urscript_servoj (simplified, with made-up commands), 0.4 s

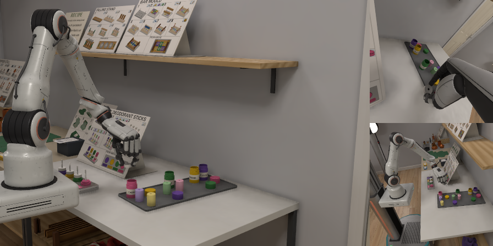R joints -40 20 121 -69 61 112, 515 193 115, 3 -2 -100, 64 -77 3, 14, tips 21 42 177, 22 92 178, 9 62 103, -14 57 91, -30 55 83. Torso joints 517. Base. Camera -337 -1416 626, 57 80 -19, 82 -58 1
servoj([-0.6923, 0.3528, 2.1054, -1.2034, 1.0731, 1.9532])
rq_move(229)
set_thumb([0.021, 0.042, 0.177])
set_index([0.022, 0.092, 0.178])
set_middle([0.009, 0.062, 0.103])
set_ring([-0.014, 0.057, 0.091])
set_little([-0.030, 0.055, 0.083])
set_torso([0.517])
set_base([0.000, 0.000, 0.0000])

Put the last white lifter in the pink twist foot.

servoj([-0.9096, 0.2970, 2.1756, -1.1257, 1.1860, 2.0236])
rq_move(255)
set_thumb([0.021, 0.044, 0.177])
set_index([0.022, 0.090, 0.178])
set_base([0.000, 0.000, 0.0002])
